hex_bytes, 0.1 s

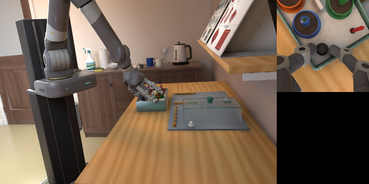R -8 342 1171, 34 90 28, 71 -5 -70, 22, tips 0 -24 176, 30 124 157, 0 22 179, -30 116 164. Base. Camera 422, -2 26 97, 100 9 0

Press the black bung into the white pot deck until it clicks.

8068027F87F47A282EDAA800800800800800800800800800800800800800800800
